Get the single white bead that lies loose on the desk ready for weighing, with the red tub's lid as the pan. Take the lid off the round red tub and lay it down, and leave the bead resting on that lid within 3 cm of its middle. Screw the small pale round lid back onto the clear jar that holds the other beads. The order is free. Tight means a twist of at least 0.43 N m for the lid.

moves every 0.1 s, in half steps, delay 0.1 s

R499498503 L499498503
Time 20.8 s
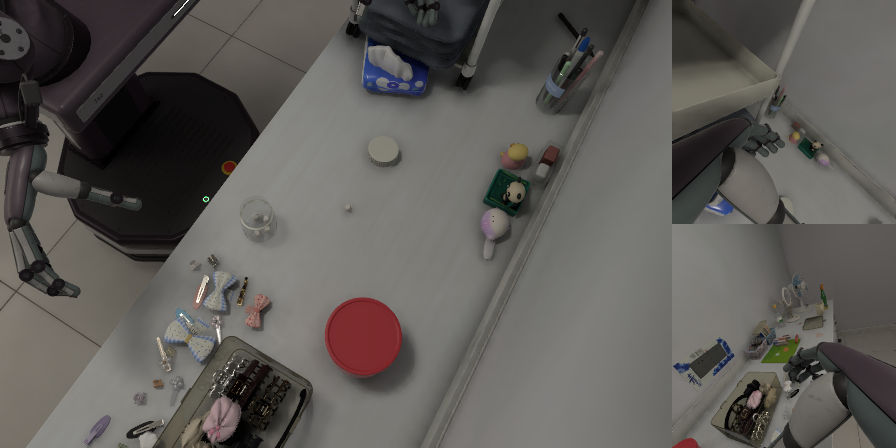C568 R427658311572558461453500412114t515476637i521609641m504609641r487610636l472611618e341567385 L527657407508555417411467469114t515524637i521391641m504391641r487390636l472389618e429566473

hold
Li501500500r500512501l500503502
L498498501i502500500m501500500r501549491l498528508
R498498501 Lm502500500r502571464l501567494
Li502500500r504561438l505576460
Lr502528448l507548439
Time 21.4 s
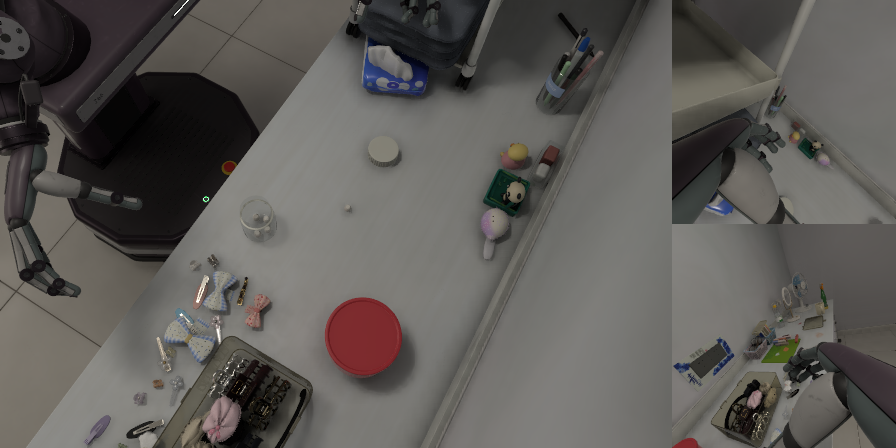C568 R428658311572558461453500412114t515476637i521609641m504609641r487610636l472611618e341567385 L527657407508555417411467469114t515525637i523391641m505391641r489452615l471439622e429566473

Lr502507470
Lr501501490l502499481
Rt500501500i500499500m500499500r500499500l500499500 Lt500499500i500501500m500501500l501498494
R507512505505492502500t500511502i500488500m500488500r500488500l501490503 L495514496500498491500t500489502i500512500m500512500r500500498
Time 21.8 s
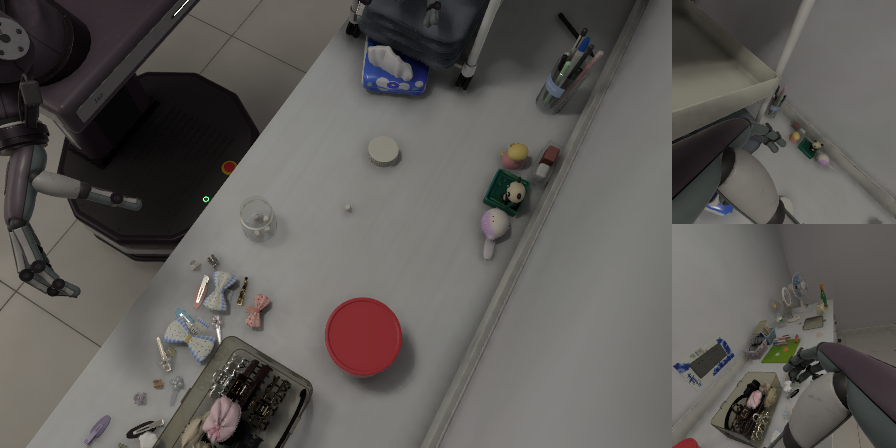C568 R427658311572558461453500412114t515476637i521609641m504609641r487610636l472611618e341567385 L527657407508555417411467469114t515525637i524391641m506391641r491468572l478469566e429566473

R520536512515482506500 L491536484501494477500t500487502e460528380
R532556516524472510500t500510502i500488500m500488500r500488500l500492501 L488554475503488464500t500485502i500511500m500512500e443554326
R538568518529468511500t500507500i500495500m500495500r500495500l500495500 L487564473505486456500i500511500m500511500
R541570520529464511500t500505500i500495500m500495500r500495500l500496500 L487568473506484453500i500505500m500505500
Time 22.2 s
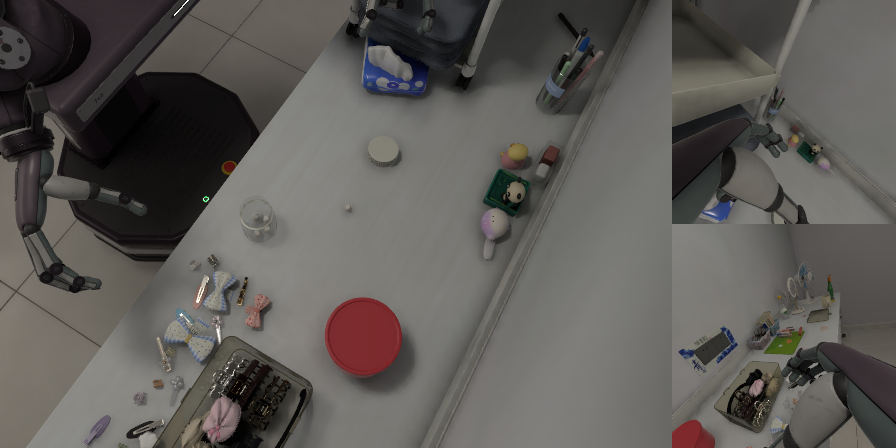C568 R430664313573562471460505408096t515486639i521597641m504598641r487598636l473601621e343567383 L527662405516554418409476467095t515513639i524403641m506403641r491468570l478468563e424569458

R544570521528462509500t500504501i500498500m500499500l500496500 L487572473506484453500i500505500m500505500
R543568519525460507500t500501500i500498500m500498500l500498500 L487572473503486452500i500502500m500503500
R544564517520456503500 L487574473503486452500t499500500i500504500m500505500l500500499
R538556515516458500500 L488570475502486455500t500497500i500502500m500501500l500501500e429688377
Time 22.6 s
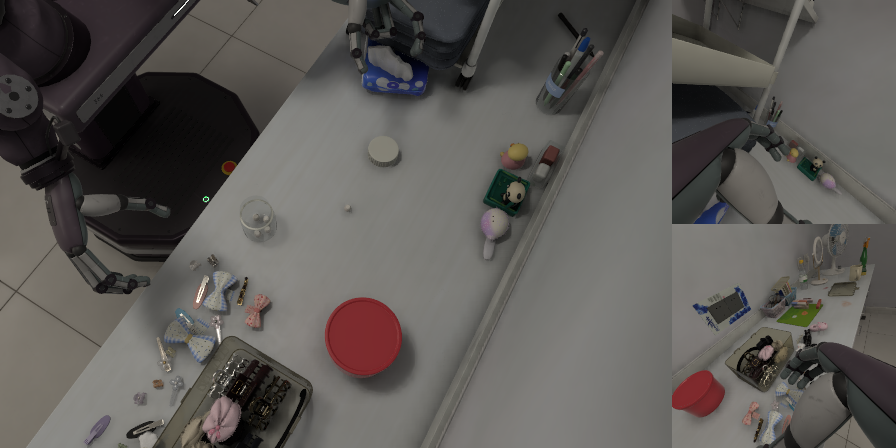C568 R439678318572569502483520404086t515492640i521593641m504594641r488593636l473596621e353569374 L526675399540549422410506458082t515508640i524410641m506411641r491468570l478468563e410598419

R530544513511462499500 L489564476503488461500t500494501i500502500m500502500r500500499l500500499e433676409
R525534511507466496500 L491558480504490466500t500497500i500499500m500499500r500499500l500500501
R524528510503468494500 L494554481507490468500t500498500i500502500m500502500l499500500
R525524509500468491500e498526451 L494556478510492469500t500501499i500499500m500499500r500500501l500500501
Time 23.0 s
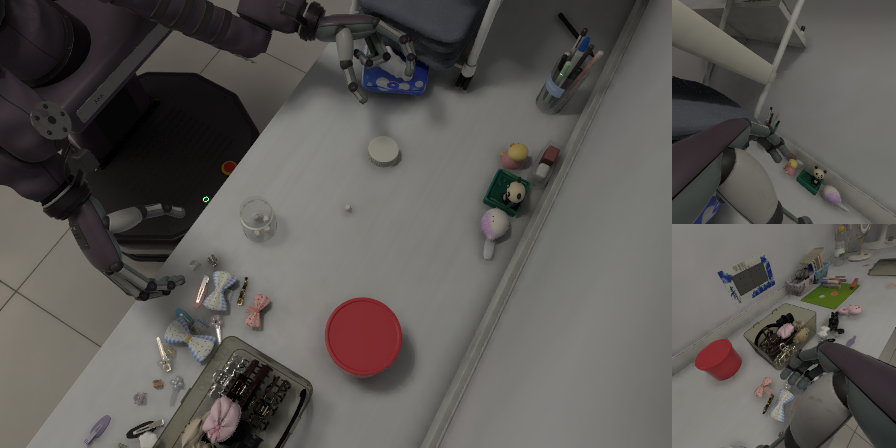C568 R444686321570568523505527404086t515492640i521592641m504593641r488593636l473596621e358572366 L525686395555540427416527452076t515503640i524412641m506412641r491468570l478468562e400626406

R525520507499468489500 L492558474514494472500e464618481
R525518507497464486500 L495558471521496477500e487578489
R527516508497460483500 L498554471532500484500e502544495
R529516507495458480500 L503540473539504496500e503514498
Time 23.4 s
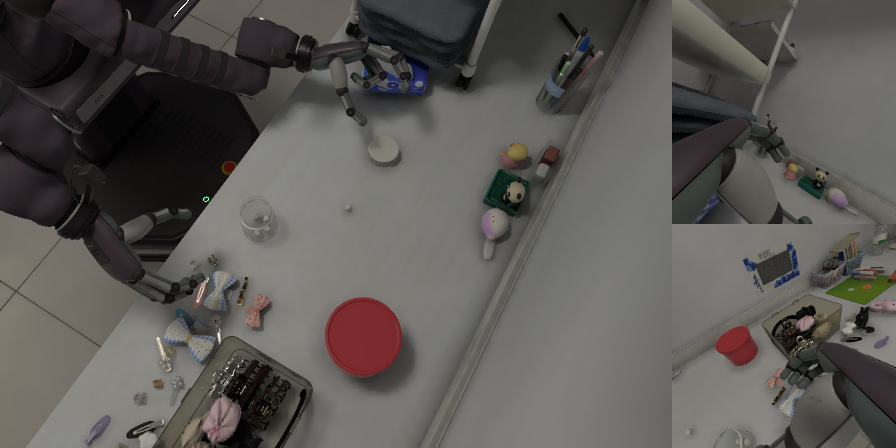C568 R448689322568565534523526406086t515492640i521592641m504593641r488593636l473596621e357576359 L524694391563537431423543453077t515504639i524412641m506412641r491468570l478468563e396640403

R529516507494456478500 L504524479542508509500e503482501
R526516506492456477500 L507506484541510520500e507454505
R525514504492456477500 L508496491540510526500e518430508
R526514501492458477500 L509490492539510529500
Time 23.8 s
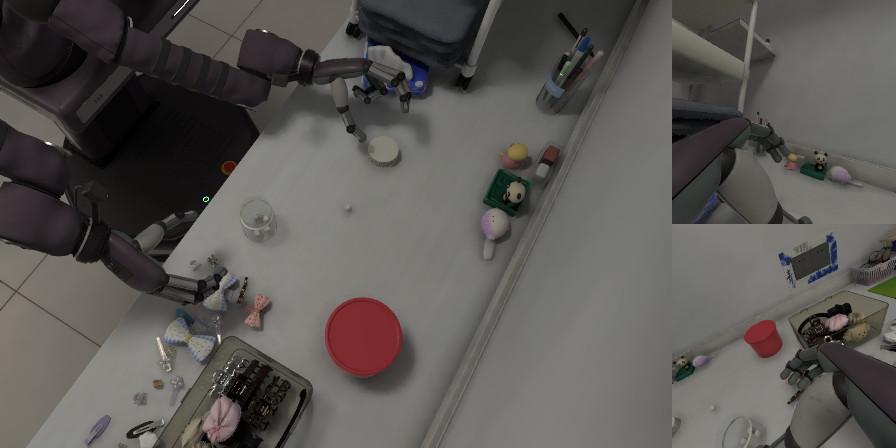C568 R452692324564559550549520415086t515492640i521592641m504593641r488593636l473596621e349587346 L525701387559553440421551467078t515504639i524412641m506412641r491468570l478468563e397639403

R525512500492460477500e454606430 L509490492536510528500
R526514501493460479500e488588442 L509488492536510528500
R528516505493458479500e521570452 L509490492536510528500
R527518508493456479500e541562454 L511490491537510529500
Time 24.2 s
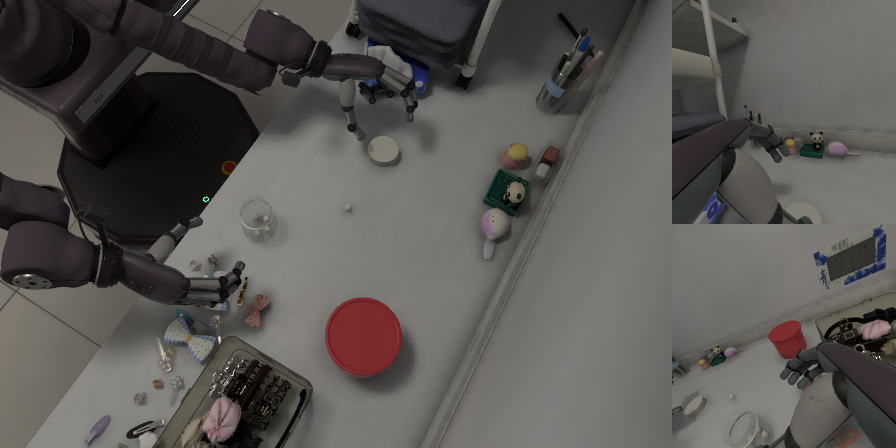C568 R457694324557553562570508429086t515492640i521592641m504593641r488593636l473596621e341604334 L526701385545574451411542482078t515504639i524411641m506412641r491468570l478468563e401625406

R525518509494454481500e550560458 L511492491537510529500
R525518509494454481500 L510490490537510530500
R527518508494456481500 L511492491537510530500
R522514506496464484500 L510490490537510529500
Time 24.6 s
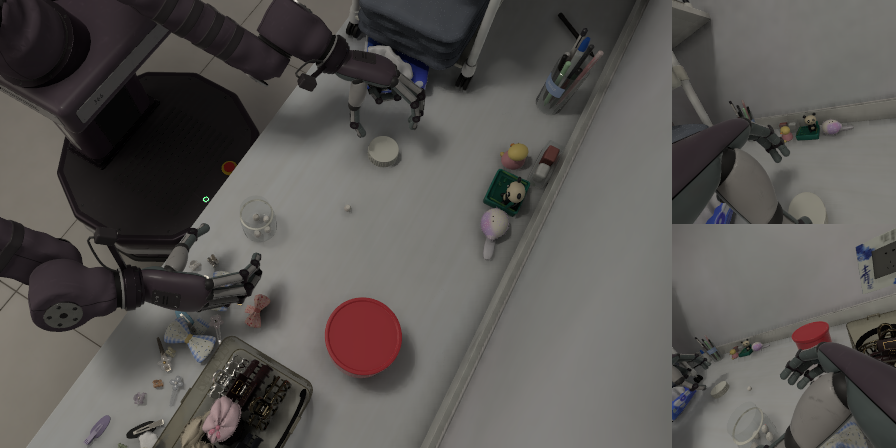C568 R461697325546550574586497449086t515492640i521592641m504593641r488593636l473596621e348614327 L527701384529590467404529495078t515504639i524411641m506412641r491468570l478468563e409612410

R512508505 L510492490537510530500
L510492490537510530500
R500498504499498498500 L512492489537510529500
L509492492529508523500
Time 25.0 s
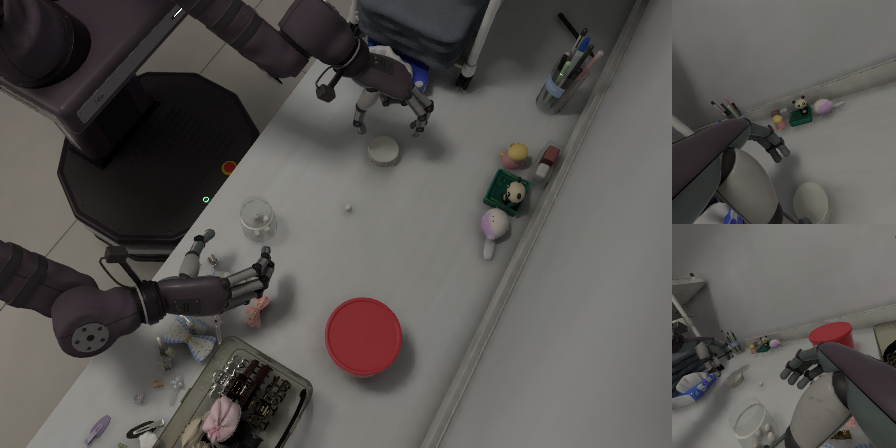C568 R463699326537548579592490463086t515492640i521592641m504593641r488593636l473596621e355620324 L528700383510599487401511505078t515504639i524411641m506412641r491468570l478468563e420603416

L507494496517506513500
hold
hold
L499498503500500500500
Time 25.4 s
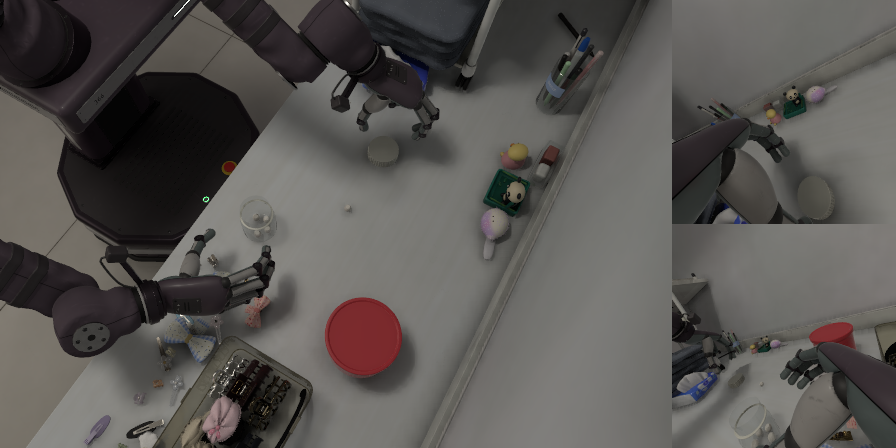C568 R463699326537548579593489464086t515492640i521592641m504593641r488593636l473596621e355620324 L529700382500600500400500510078t515504639i524411641m506412641r491468570l478468563e428601419

L499498503
hold
hold
hold
R498496505 L497498504
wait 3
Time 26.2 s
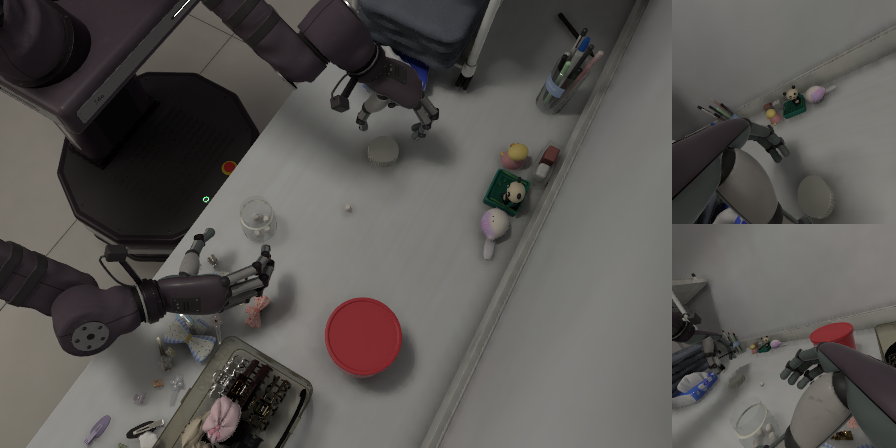C568 R463699326537548579592489463086t515492640i521592641m504593641r488593636l473596621e354619324 L529700383500600500400500510078t515504639i524411641m506412641r491468570l478468563e427601419

R501502506500498500500t500501500i500499500m500499500r500499500l500499500 L499504503t500499500i500501500m500501500
R511520528500492500500t500503500r500496500l500496500 L496534500t500497501r500500499l500500499
R522540552500484500500t500508501i500496500m500498500 L493568499t500492501i500504500m500504500r500500497l500500498
R528550562500480500500t500502500i500499500m500499500e540546482 L493582499t500497501i500501500m500501500r500500499l500500499
R527548560500480500500t500508501i500495500m500497500e540544485 L496574500t500493500i500504500m500504499r500500498l500500498
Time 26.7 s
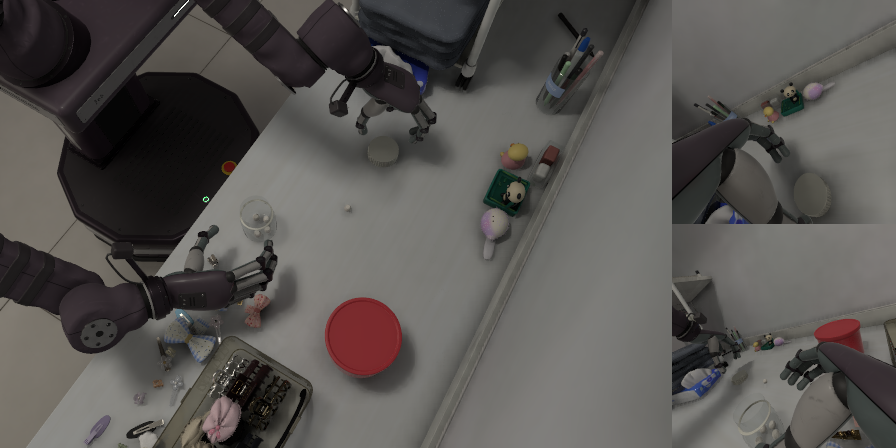C568 R465702330534548581594489467081t515495640i521591641m504592641r488590636l473593621e357622323 L528704382500600500401500510073t515501640i524413641m506413641r491468569l478468562e428604417

R521540553498482501500t500501500i500499500m500499500e534540488 L497556502t500503499i500501500m501500500r500500502l500500501
R517532543497486499500t500506500i500496500m500498500e530530492 L497542502
R512526534498488501500t500496499i500501500e527524494 L499526503i500499500
R511520528e523518496
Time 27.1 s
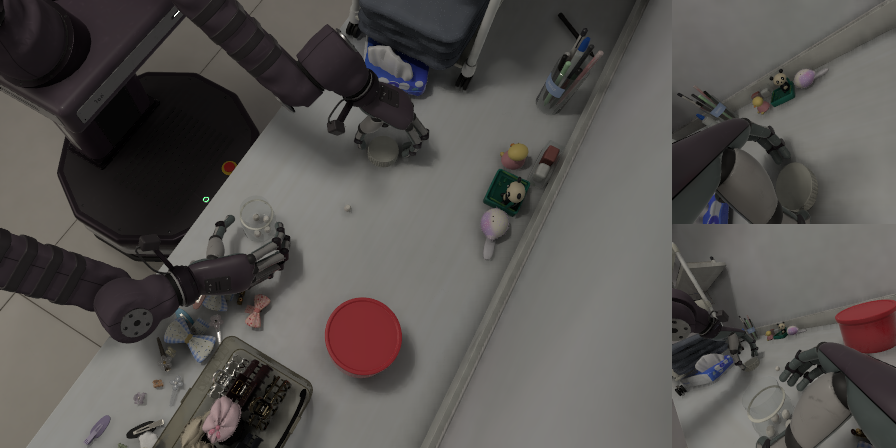C568 R469710340524549584597489478072t515501640i521587641m504590641r488589636l473592621e364629320 L527716382500600500400500510071t515501640i524415641m507415640r491468570l478468562e429612412

R506512519500494500500m500499500
hold
hold
Rt500499500
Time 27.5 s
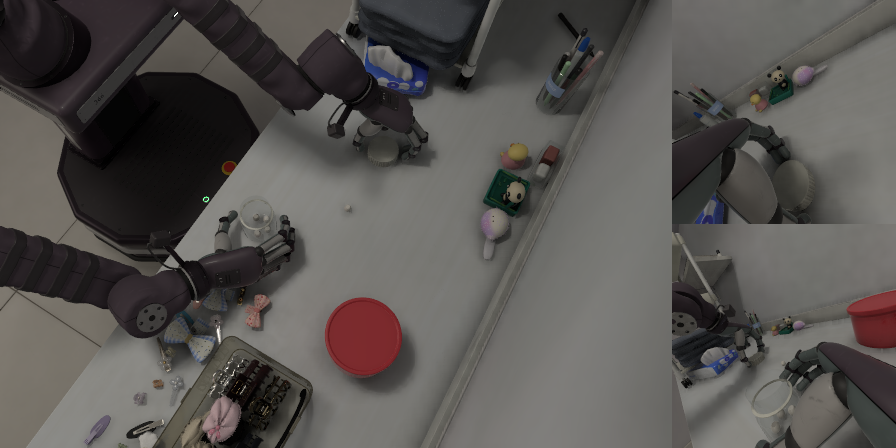C568 R469713343521548585598489482077t515496639i521589641m504589641r488589636l473592621e366631320 L528717382500600500400500510072t515501639i524415641m507415641r491468570l478468562e429612412

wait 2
L499500503
L499504503
L499508503
L498510501
L498510501
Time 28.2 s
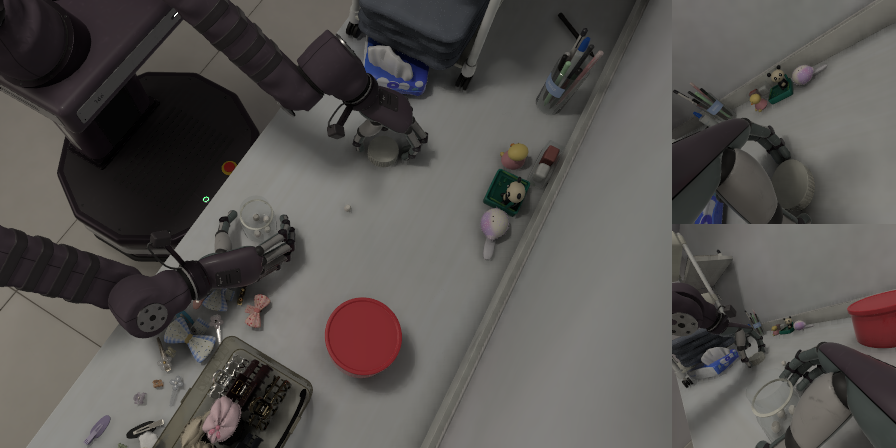C568 R469713343521548585598489482078t515495640i521589641m504589641r488589636l473592621e366631320 L528718382500600500400500510072t515501639i524415641m507415641r491468570l478468562e429613412

L499510503
L499510503
L499498503
Lm499499500
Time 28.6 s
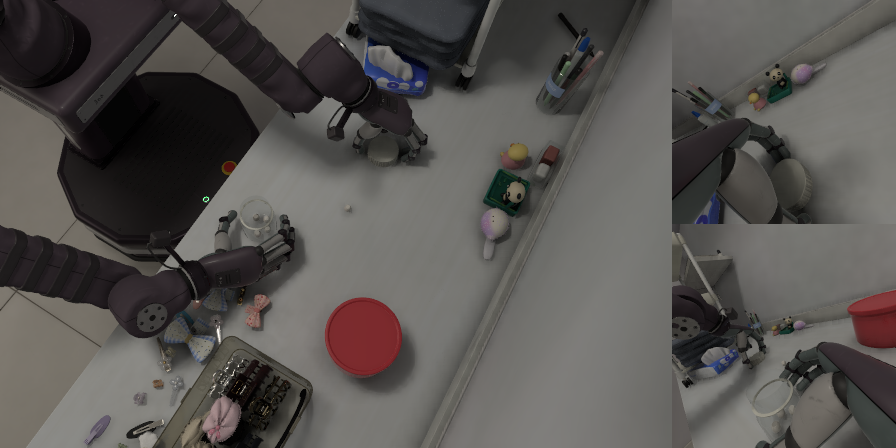C568 R469713343521549585598489482078t515495640i521589641m504589641r488589636l473592621e366631320 L528719382500600499400501510071t515502639i524415640m507415640r491468570l478468562e429614411

hold
Li500499500
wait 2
R499500503t500505500i500495500m500495500r500495500l500495500 L499494503t500495500i500505500m500505500
L497490504
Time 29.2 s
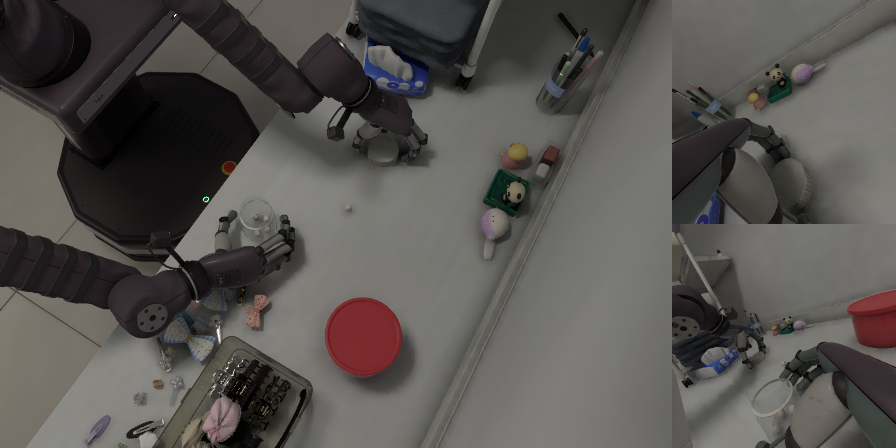C568 R469713343521548585598489482078t515495640i521589641m504589641r488589636l473592621e366631320 L527719382500600500400500510072t515502639i524415641m506414640r491468570l478468562e429614412

Rt500505500i500495500m500495500r500495500 L497490504i500505500
Rt500504500i500495500m500495500r500495500l500495500 L499492503t500497500i500505500m501505500
Ri500495500m500495500r500495500 Li500505500m501505500
Rt500503500i500495500m500495500r500495500l500495500 Lt500497500i500505500m500505500
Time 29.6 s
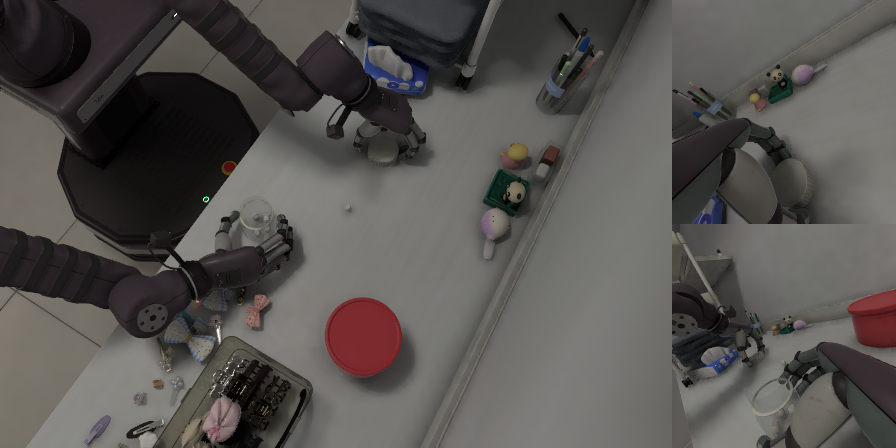C568 R469713343521548585598489482067t515501640i521583641m504583641r488583636l473586621e366631320 L527718382500600500400500510062t515496639i524420641m506420640r491468570l478468562e429613412

Rt500503500i500495500m500495500r500495500l500495500 Lt500497500i500505500m500505500
Rt500503500i500495500m500495500r500495500l500495500 Lt500497500i500505500m500505500
Rt499503500i500495500m500495500r500495500l500495500 Lt499500500i500501500m500501500
Rt499500500i500499500m500499500r500494500l500494500 Lt500494500i499502499m500502499r500500499l500500499
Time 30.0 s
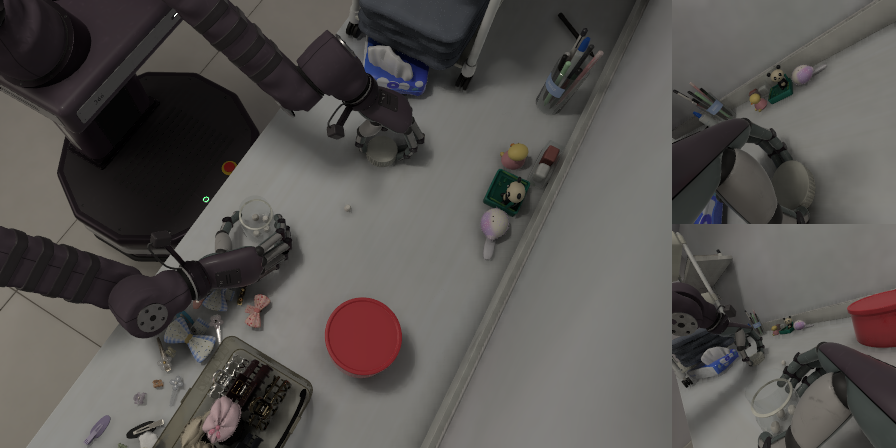C568 R469713343521548585598489482058t516504640i521577641m504577641r488577636l473580621e366631320 L527718382500600500400500510054t515494640i524426641m506425641r491468570l478468562e429613412

Rt500506500i500497499m500499499r500496500 Lt500488499i499505498m500505498r500500496l500500497
Rt500512500i500494499m500497499 L499492503500496500500t501483499i499508498m500507498
Rt501517499i500492498m500496498 L499456503500486500500t501485499r500500496l500500497
Rt500515499r500497499 L498414501500474500500t501484499i499510499m500509498r500499496l500499497
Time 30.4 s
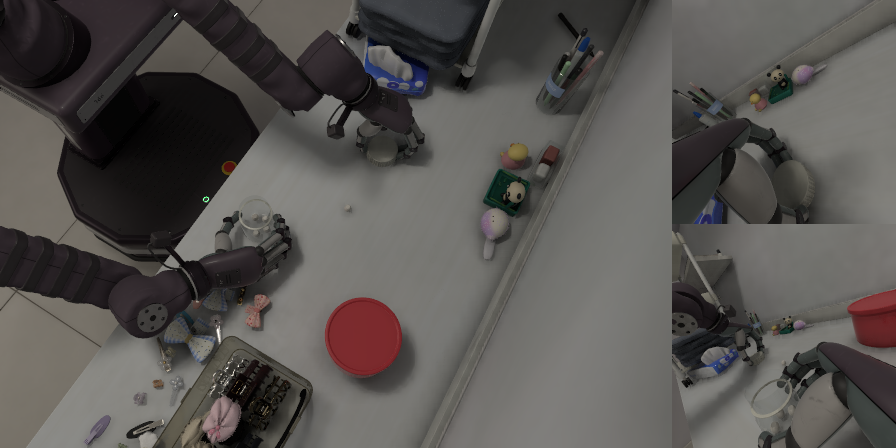C568 R469713343521548585598489482055t516505640i521576641m504576641r488572636l473574621e366631320 L527717382500600500400500509052t515493640i524426640m506425640r491468567l478468560e428612412

Rt500517498i499489498m500493499l500497500 L497382499500466500500
L492374498500462500500i499509499r500499497l500499497
L481382490502458499500t501483498r500499497l500499497
L466398480502456499500
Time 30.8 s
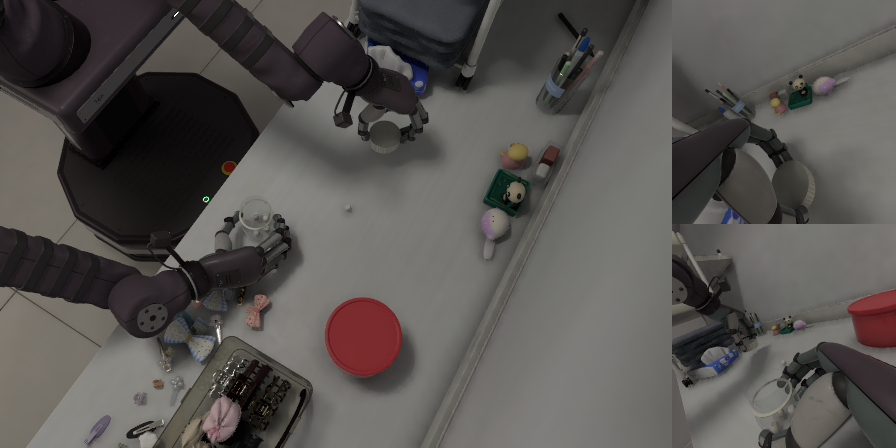C568 R469713343521548585598489482054t516506640i521576641m504576641r487572636l473571621e366631320 L527699382500600499401500489052t515493640i524427641m507426640r491467563l478467556e422606414

L444422465502454499500r500499497l499499497
L425444453500454500500
L410468443501454502500r500499498l499499498
L400486437501456502500r499498498l500498499
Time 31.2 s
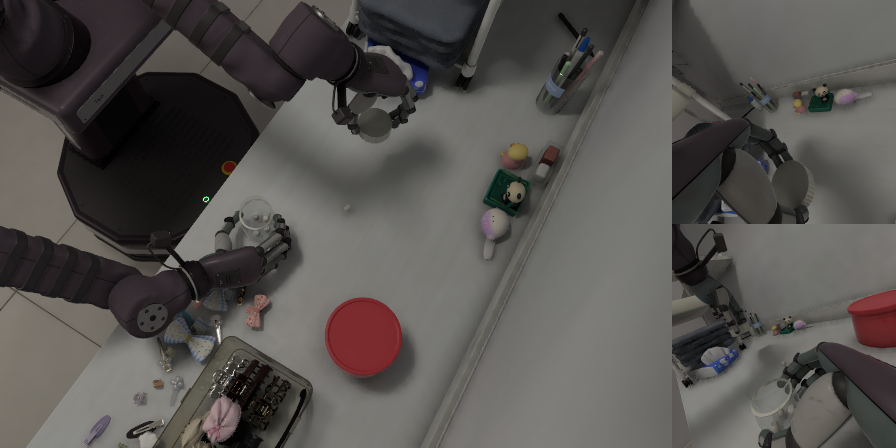C568 R469713343521548585598489482054t516507640i521576641m504576641r487572636l473571621e366631320 L519687376500600500406500466052t516493640i524426641m507426641r491465559l477466553e415607413

L393498432501456502500
L389502429500458500500
L389502429500456500500
L389502429501456502500
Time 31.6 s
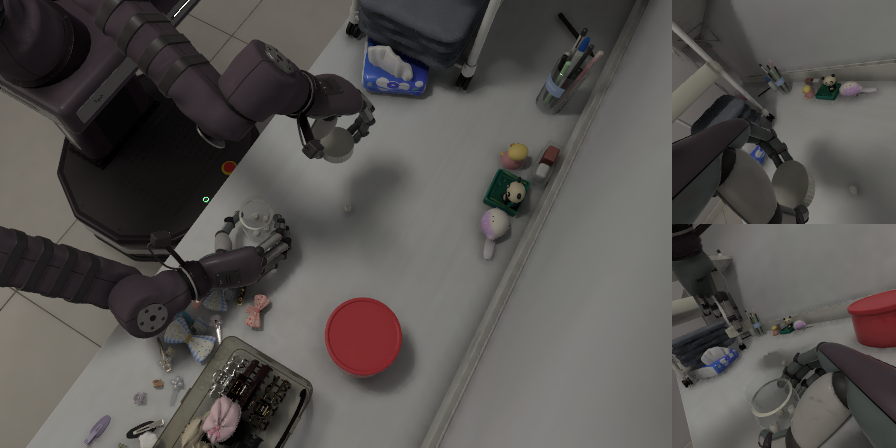C568 R469713343521549585598489482054t516507640i521576641m504576641r487572636l473571621e366631320 L502685365500600500418500443052t516493640i524426641m507426641r490464558l477464552e408614410

L389504429501456502500
L389504429501458502500
L389504429501458502500
L396506434501460502500
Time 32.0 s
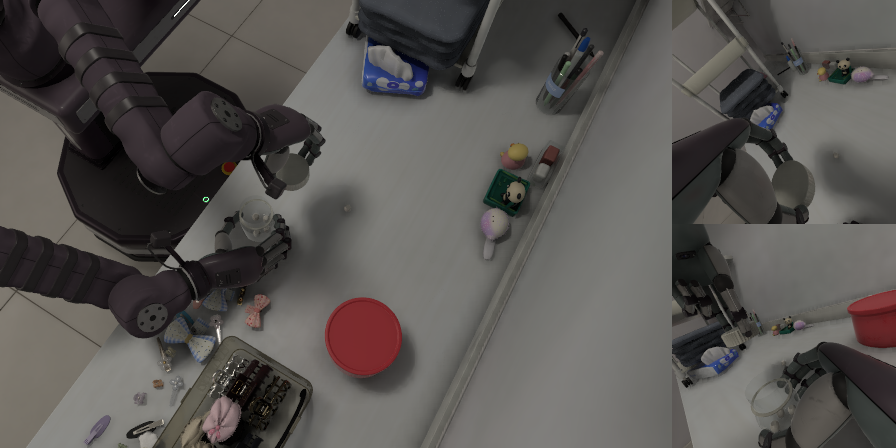C568 R469713343521549585598489482054t516507640i521576641m504576641r487572636l473571621e366631320 L483686352501600500435500424052t516493640i524426641m507426641r490464558l477464552e408622406

L427524456499470503500
Rt498516498 L461542480
L486550496
L497544502
